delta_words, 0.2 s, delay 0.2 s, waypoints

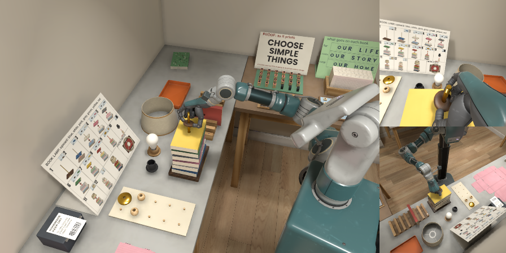R -17 822 868, -24 91 -34, -81 1 59, 24, tips 17 20 107, 17 73 108, 7 45 65, -10 42 58, -22 41 52. Base. Camera 1054, -1 69 72, 100 1 0

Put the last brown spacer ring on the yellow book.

R down 28 tipaway 0 close 15t499503498i499497499m500500500r500500500l501499501 B500500500
